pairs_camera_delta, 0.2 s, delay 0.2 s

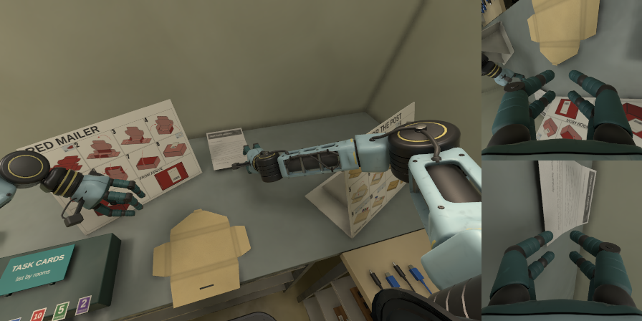R 38 -12 740, -20 -14 97, -17 -97 -17, 23, tips 18 -20 131, 19 20 131, -19 20 131, -19 -20 131. L -286 116 518, 64 44 63, -75 54 38, 20, tips 19 18 131, 19 -18 131, -19 -18 131, -19 18 131. Base. Head -14 46. Camera 1406, 0 -69 -73

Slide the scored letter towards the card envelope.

R: position x=-10 y=+5 z=+9 rotation rx=+2.2 ry=-0.8 rz=+1.1 grip=+1 thumb thumb_x=+0 thumb_y=+0 thumb_z=+0 index index_x=+0 index_y=+0 index_z=+0 middle middle_x=+0 middle_y=+0 middle_z=+0 ring ring_x=+0 ring_y=+0 ring_z=+0 | L: position x=+0 y=+0 z=+0 rotation rx=-0.3 ry=+0.3 rz=+0.2 grip=+1 index index_x=+0 index_y=-1 index_z=+0 middle middle_x=+0 middle_y=+0 middle_z=+0 ring ring_x=+0 ring_y=+0 ring_z=+0 | base forward=+0 left=+0 turn_left=+0.0
